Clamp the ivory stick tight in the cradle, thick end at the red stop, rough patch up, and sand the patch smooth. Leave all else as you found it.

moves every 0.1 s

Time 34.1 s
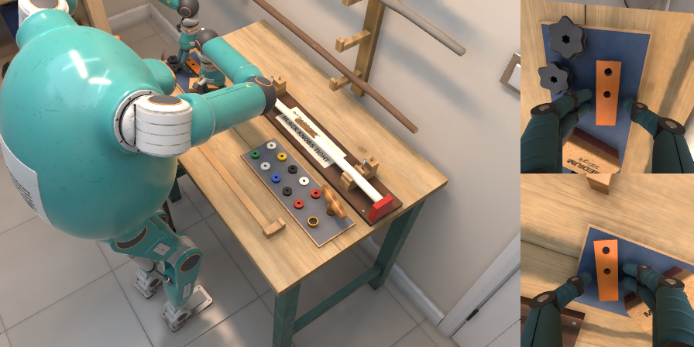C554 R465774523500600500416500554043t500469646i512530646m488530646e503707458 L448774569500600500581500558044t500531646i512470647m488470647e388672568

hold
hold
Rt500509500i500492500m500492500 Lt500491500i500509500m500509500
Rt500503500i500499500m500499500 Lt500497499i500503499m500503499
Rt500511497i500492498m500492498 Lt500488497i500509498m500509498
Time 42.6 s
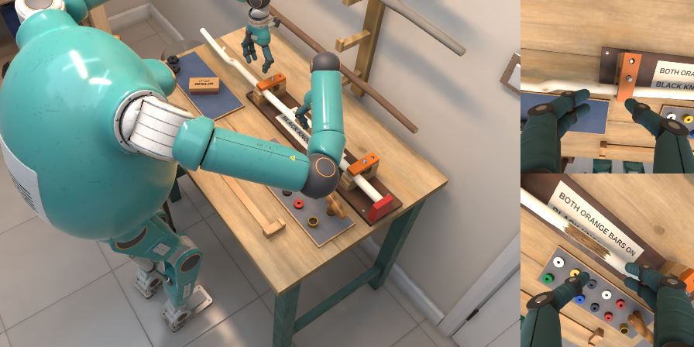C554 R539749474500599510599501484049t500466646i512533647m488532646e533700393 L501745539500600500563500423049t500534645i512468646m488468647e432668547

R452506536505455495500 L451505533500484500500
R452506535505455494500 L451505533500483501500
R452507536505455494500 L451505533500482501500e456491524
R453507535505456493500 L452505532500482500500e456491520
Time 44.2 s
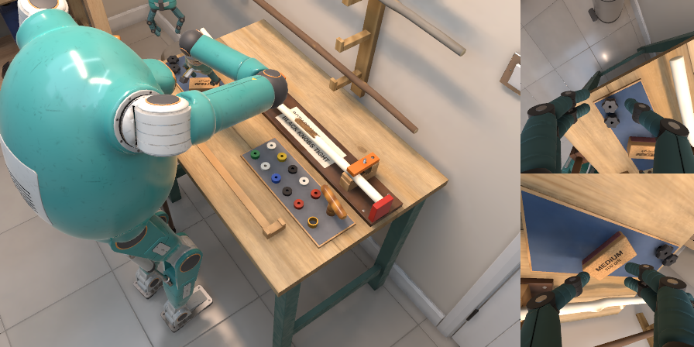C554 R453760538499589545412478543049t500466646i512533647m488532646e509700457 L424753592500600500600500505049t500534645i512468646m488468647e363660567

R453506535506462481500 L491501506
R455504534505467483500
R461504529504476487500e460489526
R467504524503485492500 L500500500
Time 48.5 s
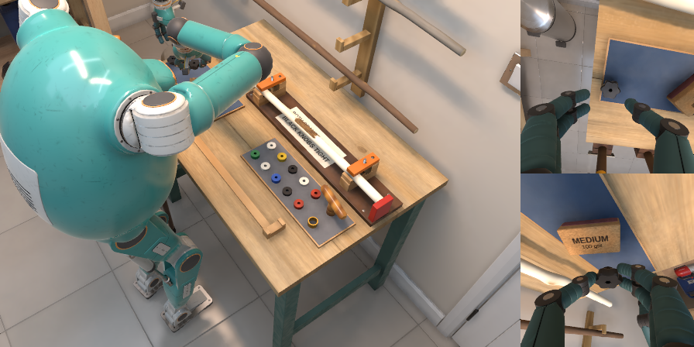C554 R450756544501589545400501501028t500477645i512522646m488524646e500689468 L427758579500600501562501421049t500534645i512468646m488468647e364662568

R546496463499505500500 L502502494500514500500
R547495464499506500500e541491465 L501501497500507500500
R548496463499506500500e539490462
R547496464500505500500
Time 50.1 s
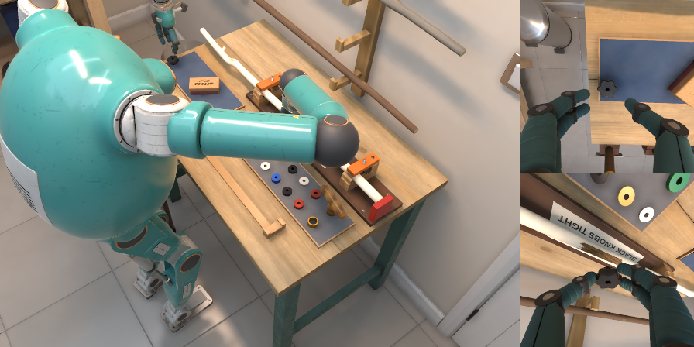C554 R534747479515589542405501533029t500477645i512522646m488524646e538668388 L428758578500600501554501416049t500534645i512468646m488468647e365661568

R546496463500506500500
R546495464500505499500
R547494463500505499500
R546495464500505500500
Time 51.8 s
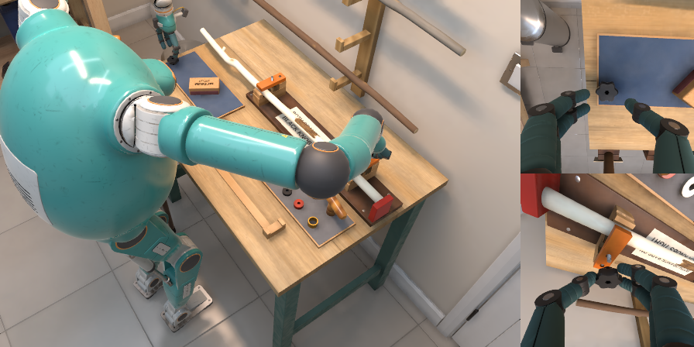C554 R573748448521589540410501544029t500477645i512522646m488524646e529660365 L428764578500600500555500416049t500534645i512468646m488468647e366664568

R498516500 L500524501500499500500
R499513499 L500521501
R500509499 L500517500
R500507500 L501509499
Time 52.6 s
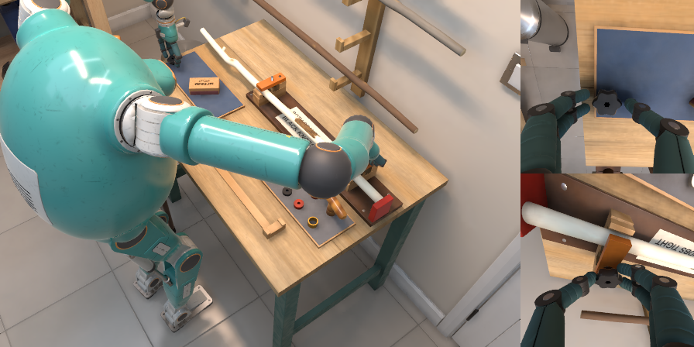C554 R572754448527589536418501558028t500477645i512521646m488524646e531663367 L428773578500600500555500417049t500534645i512468646m488468647e369670569

R498500501500530500500t500517494i500489496m500485495e502513501
R499500500501524499500t500519493i500487496m500483495
R500500500501512499500t500521492i500485495m500481494
L500499501
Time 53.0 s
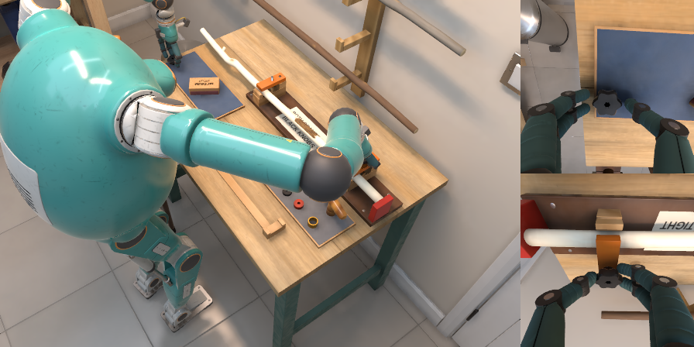C554 R572755448536589528437501578028t500478645i512521646m488524647e532667368 L428773578500600500555500417049t500534645i512468646m488468647e369670569

Rt500520492
Rt500517494i500488497m500484495 Li500501500m500501500
Rt500508498i500494499m500492498 Lt500491500i500509500m500509500
Rt500499500i500499500m500500501 Lt500489500i500512500m500512500
Rt500498500i500501500m500501500 Lt500489500i500511500m500511500
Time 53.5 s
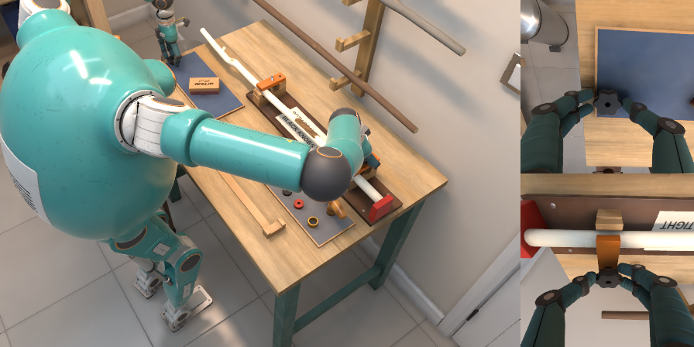C554 R572754448536589528437501578030t500477645i512522646m488525647e532667368 L428773578500600500555500417036t500527645i512474646m488474647e369670569

Rt500497500i500502500m500502500 Lt500497499i500503499m500503499
Rt500497499i500503499m500503499 Lt500488496i500508497m500509497
Rt500492500i500509500m500508499 Lt500479491i500515494m500515494
Rt500492500i500510500m500508499 Lt500476490i500517494m500518494
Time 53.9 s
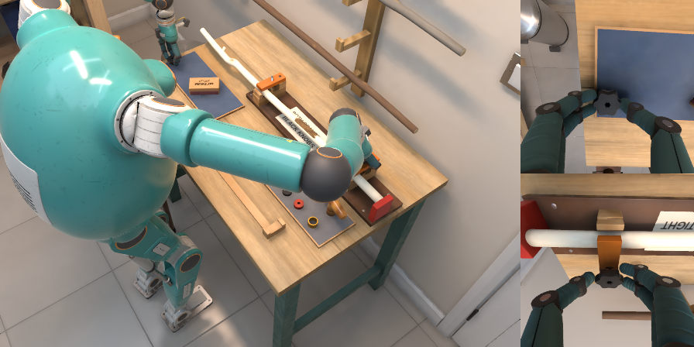C554 R572755448536589528437501578038t500472645i512527646m488529647e532667368 L428773578500600500555500417030t500524645i512477646m488477646e369670569

Ri500509500m500504500 Lt500476490i500519494m500519493
Ri500503500
hold
R500500500497500503500 L500493500
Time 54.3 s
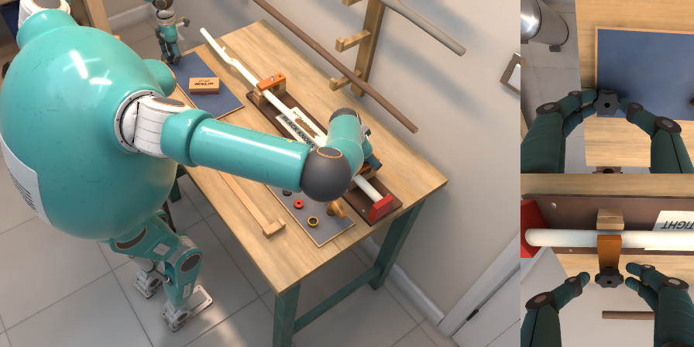C554 R572754448536589528437501578050t500467645i512534646m488534647e532667368 L428773578500600500555500417030t500524644i512477646m488477646e369670569

R501499501493500509500 L500482500
R502498503491500512500 L502471499500498500500
R501499504490500513500 L506465496500494500500
R501499503490501514500 L519468490500485500500e507484499
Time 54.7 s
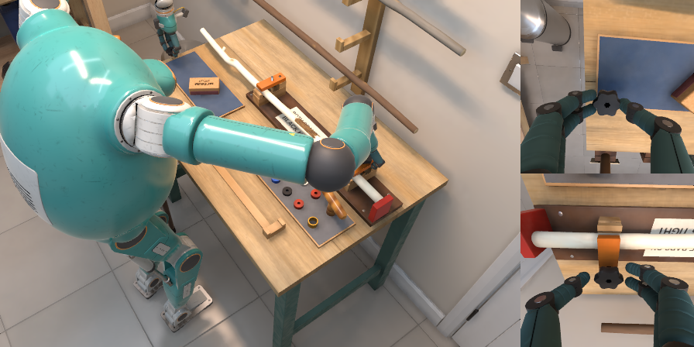C554 R572754449522596516437501578050t500467645i512534646m488533647e534667375 L429761577500600500559500419030t500524644i512477646m488477646e366664568

R502498503490501514500 L536476483500475500500
R502499503491500513500 L546484477500469501500
R501501503492500511500 L549490475500466501500
R501499502494500507500 L551491475500465500500
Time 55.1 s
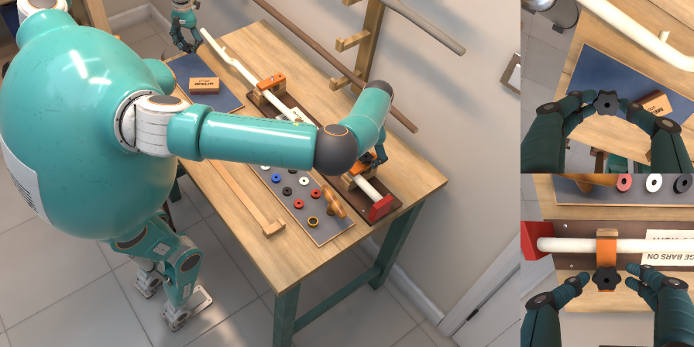C554 R573754450502600502437500578050t500467645i512534646m488533647e537670386 L447753568500600500588500452030t500524644i512477646m488477646e380662569

L551491475500465500500e548500495
L551491474500465501500
L550492475501465500500
L551491475501464500500
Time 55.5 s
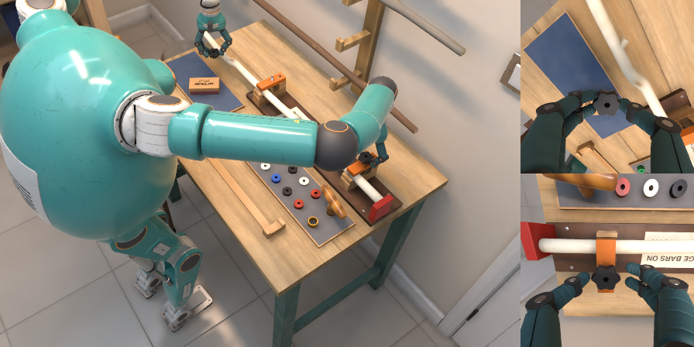C554 R573754450500600500437500578050t500467645i512534646m488533647e538671388 L470749556500600500600500504030t500524644i512477646m488477646e401663565

L551492475501464500500
L551491474501465500500
L551491474500465500500
L549491475500466499500
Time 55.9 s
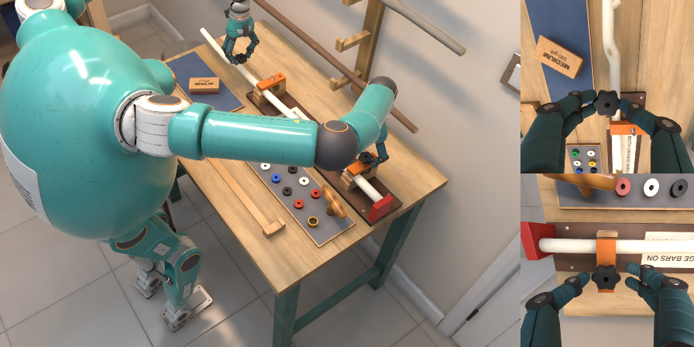C554 R573754450500600500437500578050t500467645i512534646m488533647e538671388 L492745545500600499584501555030t500524644i512477646m488477646e422664555

L547492476501467499500
L542493480501474500500
L535494483500482500500
L527495487500489499500
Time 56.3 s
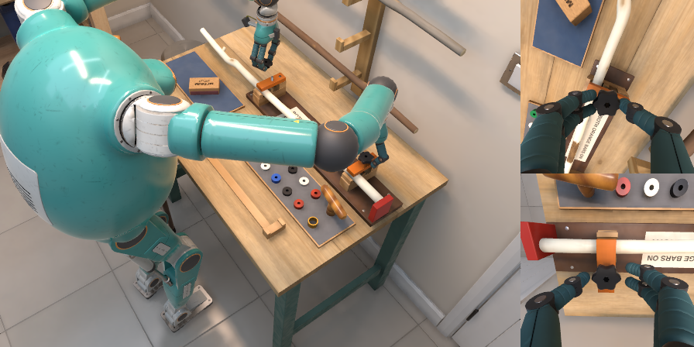C554 R573754450500600500437500578050t500467645i512534646m488533647e538671388 L511742535500600499556501583030t500524644i512477646m488477646e439667540

L520496490500495499500
L512498494
L505499497501499500500
L501500500
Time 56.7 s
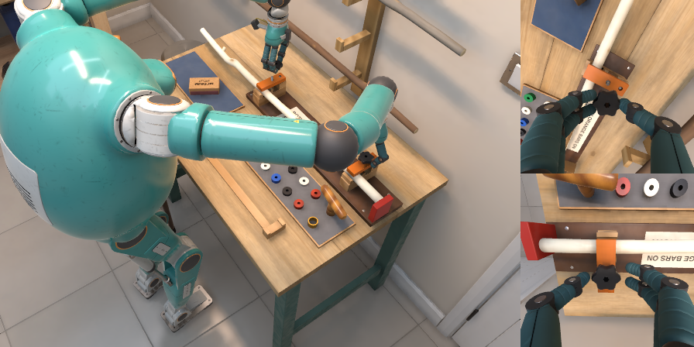C554 R573754450500600500437500578050t500467645i512534646m488533647e538671388 L517741532500600500551500586030t500524644i512477646m488477646e444668534

hold
hold
hold
Rt500504500i500495500m500495500
hold
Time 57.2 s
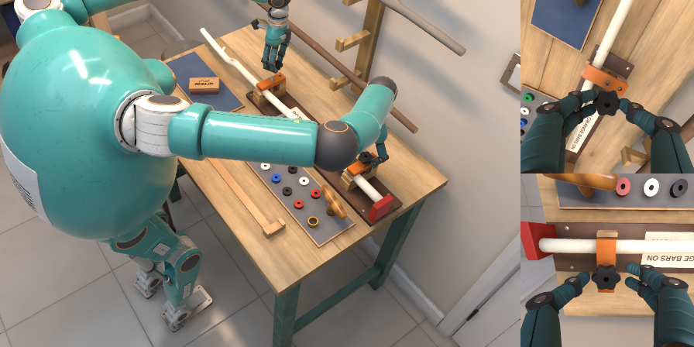C554 R573754450500600500437500578048t500467645i512533646m488532647e538671388 L517741532500600500551500586030t500524644i512477646m488477646e444668534

Rt500500501i500500501m500499500
Rt500505499i500496499m500496499
R502500503t500501500i500499500m500499500 L499501500
R508501516t500505499i500496499m500496499 L497507501
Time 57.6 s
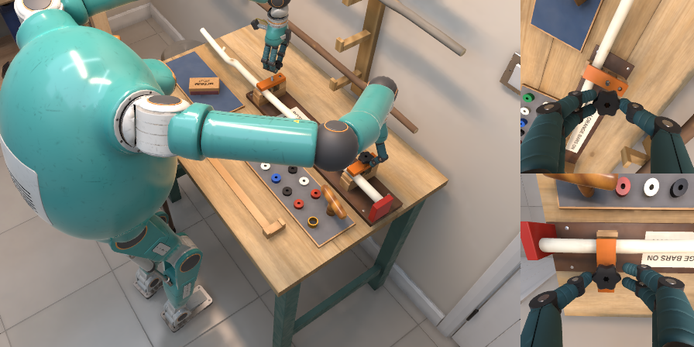C554 R573754450500600500437500578040t500471645i512529646m488528646e538671388 L517741532500600500551500586030t500524644i512477646m488477646e444668534

R508502522t500499501i500500501m500500501 L496512503
R486502501 L495515504
R466501475 L495514504
R476502466 L495512500
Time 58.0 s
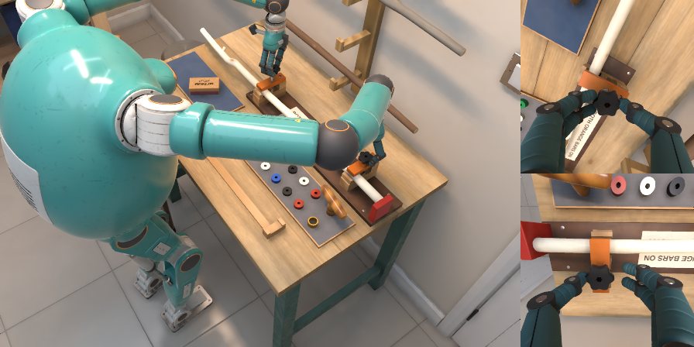C554 R569754450500600499437501578046t500466646i512529647m488528647e537671386 L515748534500600500551500586030t500524644i512477646m488477646e442671536

R506500474t500506499 L497511499
R532500501t500502500e503503515 L500510501
R542500528 L501509501
R526500534m500493499 L501507501
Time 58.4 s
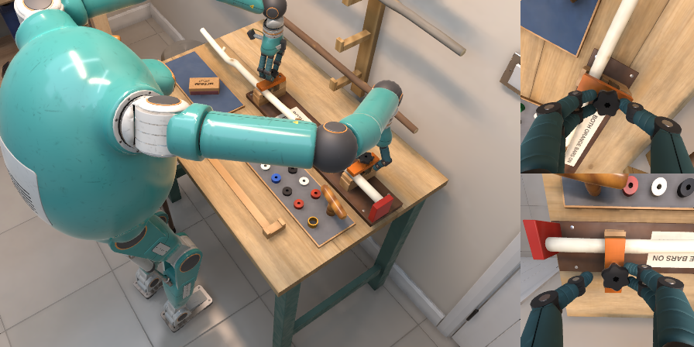C554 R577754450499600500437499577045t500471646i512534648m488532648e538672390 L514752534500600500551500586029t500524644i512477646m488477646e442673535

R497501526500501499500i500494499m500496499 L501506500500501500500
R471500501m500499499 L500502500500507500500
R459500475 L500502500500514500500
R473502465t500503499 L500502500500524500500
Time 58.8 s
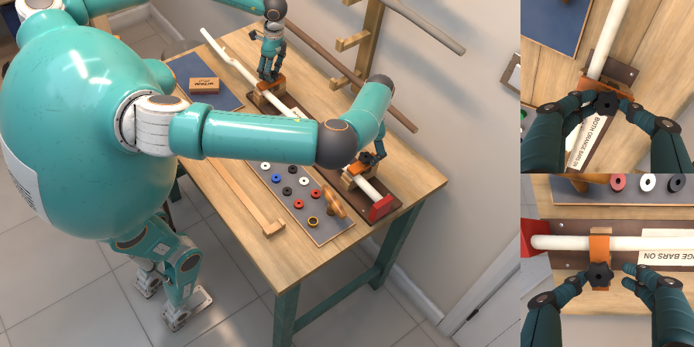C554 R570755450501600500437500578046t500465647i512529647m488528646e537671387 L514753534500600500560500580029t500523644i512477646m488477646e442674535

R500500472t500506498 L500502500500533499500
R528499496t500502499e502501509 L500502500499525500500
R543500523 L500502500500510500500
R537499525
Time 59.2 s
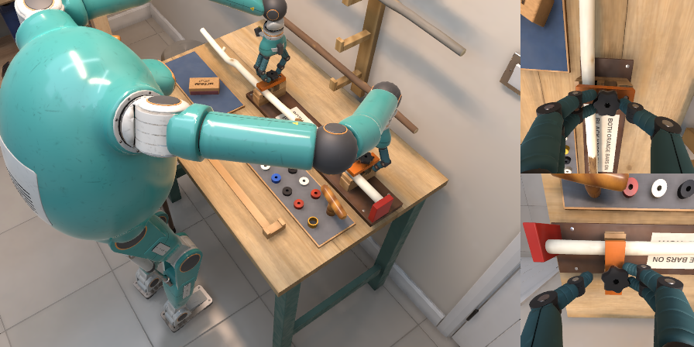C554 R577755449499600501437499577045t500471645i512534647m488533647e538672389 L514753534501600500582500557029t500524644i512477646m488477646e442675535

R518500511m500495500
R504500501i500493499m500498500
Ri500493499
Ri500492498 L500500500
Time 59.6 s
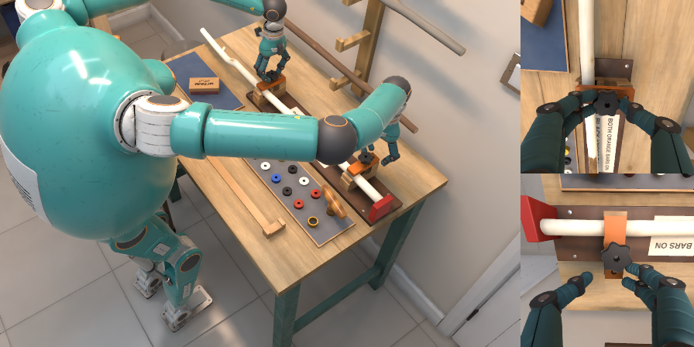C554 R581755452500600500437500578043t500471645i512533647m488528647e538674394 L514753534500600500582500557029t500524644i512477646m488477646e442675536

Ri500491498
hold
Ri500491498
hold
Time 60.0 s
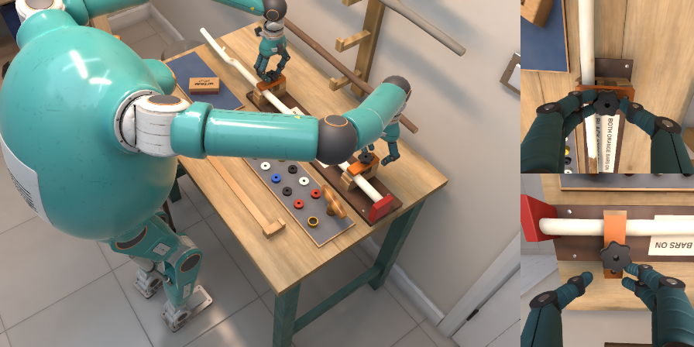C554 R581755452500600500437500578042t500471645i512531647m488528646e538674394 L514753534500600500583500557029t500524644i512477646m488477646e442675536

Ri500490498 Lt500488496i500510497m500510497
Lt500501500i500501500m500501500
Ri500490498 Lt500501500i500499500m500499500
Ri500490498 Lt500502500i500497500m500497500
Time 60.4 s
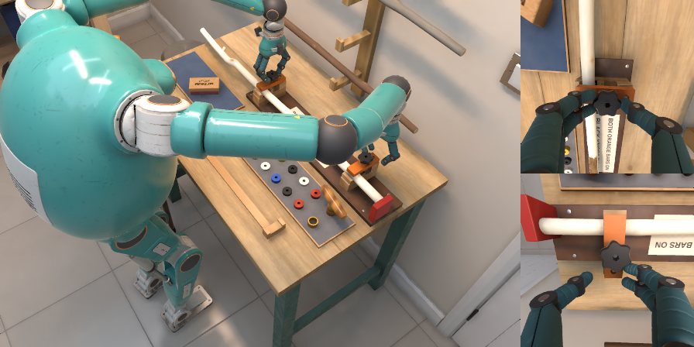C554 R581755452500600501437500578041t500471645i512530647m488528646e538674394 L514753534500600500583500556033t500526645i512476646m488476646e442675536

Ri500490498 Lt500502500
Ri500490498
Ri500490498 Li500498500m500498500
Ri500490498 Li500498500
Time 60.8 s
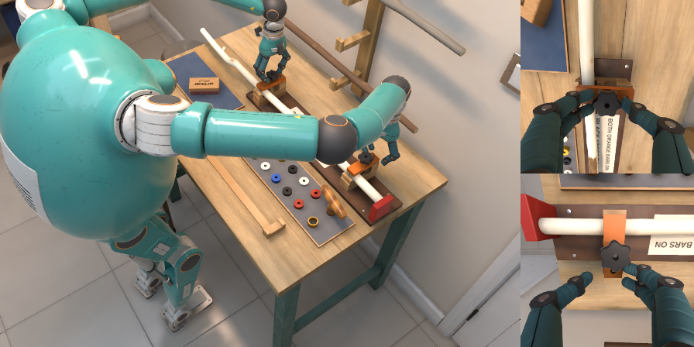C554 R581755452500600501437500578041t500471645i512529647m488528646e538674394 L514753534500600500583500556037t500527645i512474646m488474646e442675536

R496500504i500490498 L493500504501500498500t500501500m500498500
R488500514 L479501511502500494500t500502500
R475500510i500492498 L482501502502500493500t500502501i500499500
R461500488i500501500 L506501475
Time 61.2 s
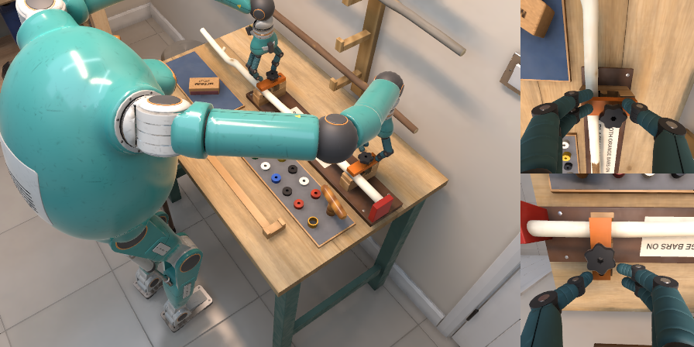C554 R578755455500600500437500578037t500471645i512521645m488528646e538673394 L509753537506600502582494556041t500530645i512472646m488472646e435671545

R465501467i500507501 L528499464500500499500
R483503466i500508502 L534500478t500495499
R515499481t500505499 L520499513
R536499512t500501500e505508526 L492501539t500499500
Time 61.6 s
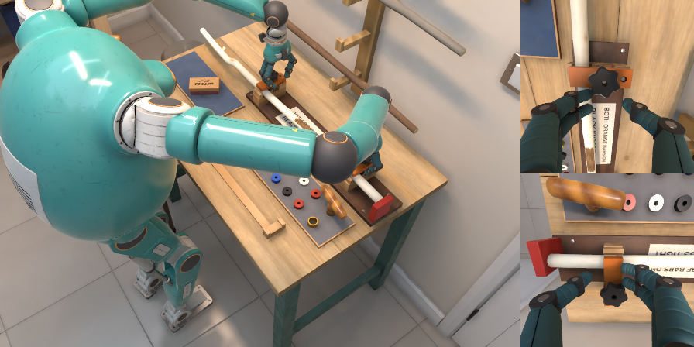C554 R570755443500600501437500578041t500470645i512527647m488530647e536670381 L520753530508600503582492556041t500529645i512471646m488472646e443675534

R539500533e508513546 L472502543
R518501533m500491499 L468502523i500506499
R489502520m500497500 L479502490i500503500m500506500
R466500492 L505498462i500501500m500502500
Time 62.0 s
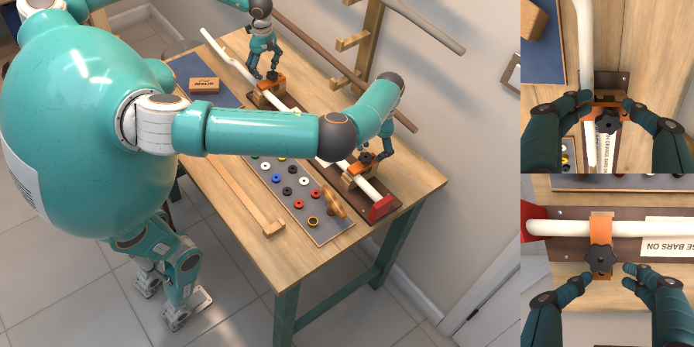C554 R578755455499600500437500578041t500470645i512530647m488528647e539674395 L509754540508600502582492557042t500530645i512471646m488470646e434671546

R461500469 L526499457
R478502465 L532500475
R509500477t500505499 L523500507t500496499
R533500505e504506520 L498501536
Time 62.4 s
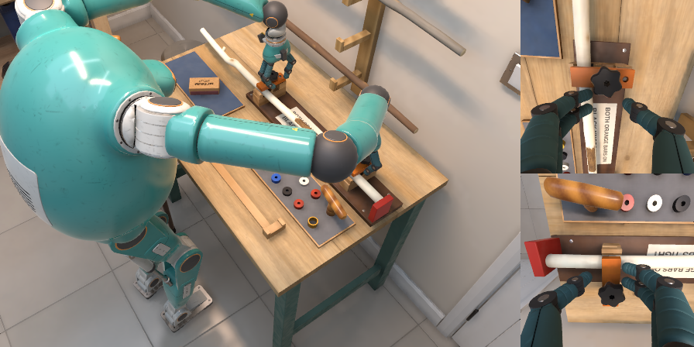C554 R570755443501600501437500578041t500470645i512529647m488528647e536670381 L520753529508600503582492556041t500530646i512472646m488472646e443675534

R541500530t500501500e508513545 L475502544
R524500534 L467502530
R494501525 L474503498
R470500499t500499500 L499499467
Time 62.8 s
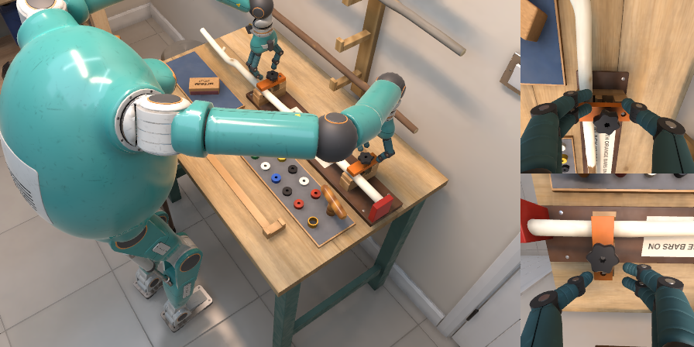C554 R577755456500600500437500578041t500471645i512529647m488529647e539674395 L509754539508600502582492556042t500529645i512471646m488471646e434672546

R459500472 L523498455
R473503462 L532500471t500499500
R503500472t500507499 L527500500t500495499
R530500499t500503500 L503500532t500498500
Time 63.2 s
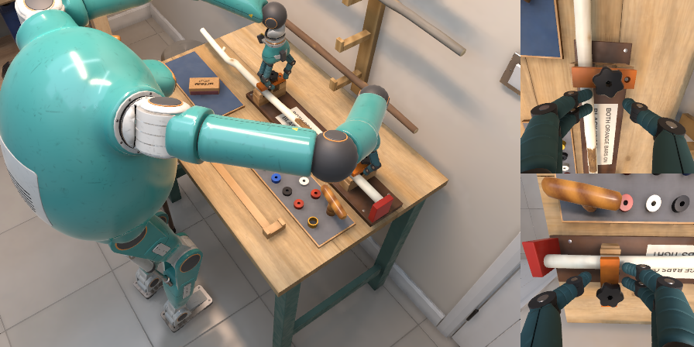C554 R569755443501600501437500578042t500469645i512529647m488528647e536670381 L520753529508600503582492556042t500530645i512471646m488471646e443675534

R542500527t500501500e508513543 L478502545
R528500534m500493499e506510543 L468502534t500500501
R501500529m500495499e502503524 L471502505t500501500i500504500
R474502504m500499500 L493500472i500501500
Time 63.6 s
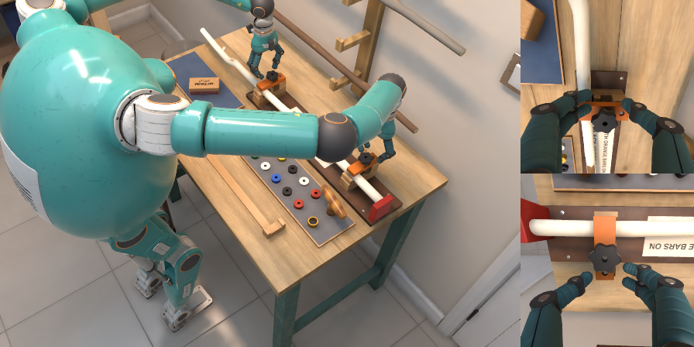C554 R578755456500600500437500578041t500471645i512529647m488529647e538673395 L509754539508600502582492556042t500529646i512471646m488471646e434672546

R458501476 L519499455
R470501463 L532499467
R497500470t500507499 L530500492t500494499
R526499494 L508500527
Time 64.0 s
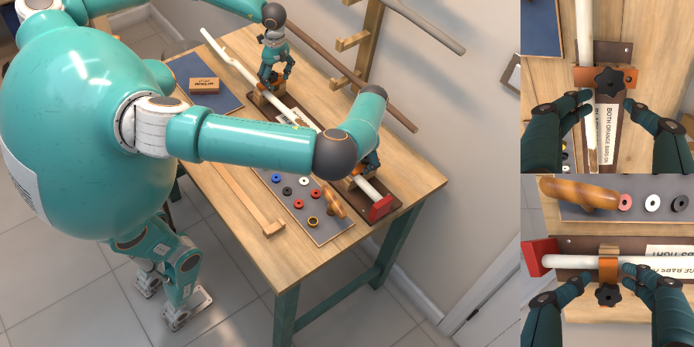C554 R569755443501600501437500578042t500470645i512529647m488529647e536669381 L519753528508600503582492556042t500530645i512471647m488471646e443675534

R541500523t500501500 L481502545t500499500
R533500535 L469502538
R507501532m500493499e504504529 L469502511i500505500
R478501510i500496499m500498499e500493498 L488500477i500502500
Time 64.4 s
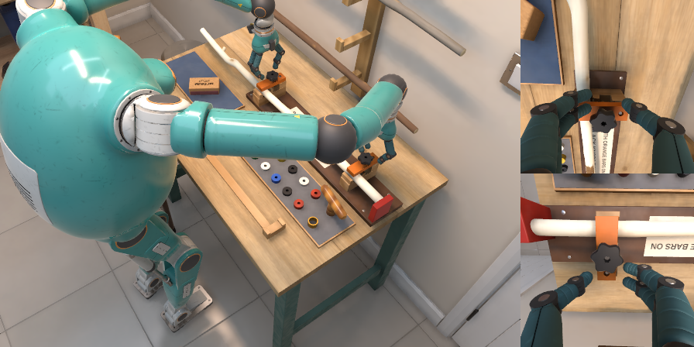C554 R579756456500600500437500578042t500471645i512530647m488529647e539674395 L509754540508600502582492556042t500529645i512471647m488470647e434673546

R459500480e496486465 L515498457
R468499465e493485458 L531497464
R489502468 L531502485
R520499487 L514500521
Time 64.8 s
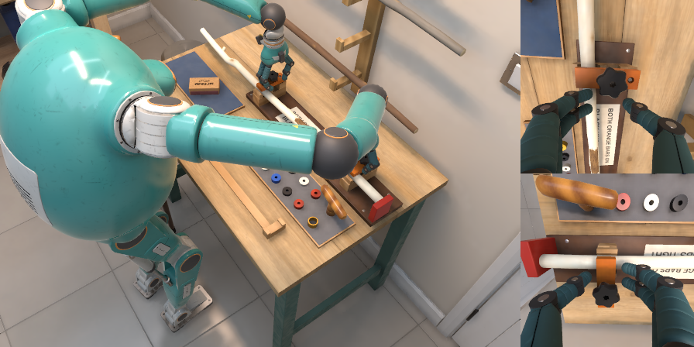C554 R567756446500600500437500578042t500469646i512528646m488528646e536669382 L517754527508600503582492556042t500531646i512472647m488471646e443675534

R538500516 L487502540
R537500533m500497500 L471502541
R514501533i500498500m500492500 L469502518i500506499
R485502517i500495499m500497500 L481501487
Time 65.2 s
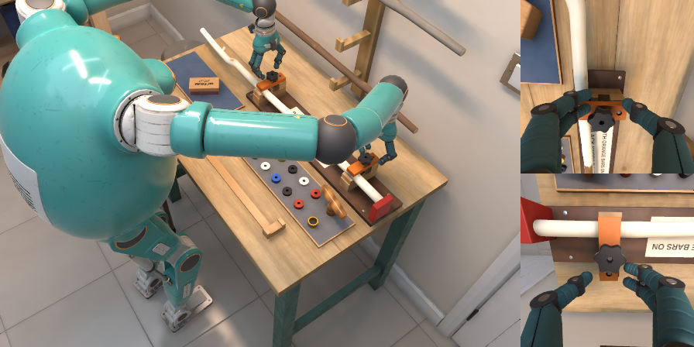C554 R580755453500600500437499578043t500470646i512531647m488530646e539674395 L512754541508600503582492557043t500530645i512471647m488469647e434674545

R464500489i500498500m500499500e497487474 L507499462
R462500467i500499500e494482458 L527499458
R481502466 L532500477
R512500479t500505499 L521500511
